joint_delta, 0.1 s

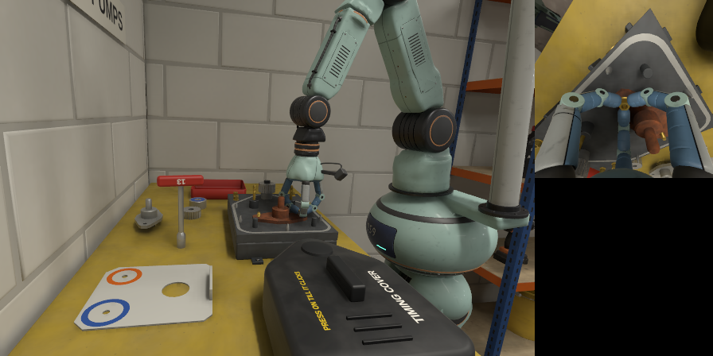R joints -10 16 134 -3 24 -5, 329 57 923, 0 0 -100, 95 31 0, 12, tips 0 -13 134, 12 7 134, -13 7 133. Torso joints 296. Base. Camera 555 743 1161, -19 -96 -21, -98 18 5

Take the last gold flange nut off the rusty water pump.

R499493498501509500488t500506494i490494492m510494492 B500500500
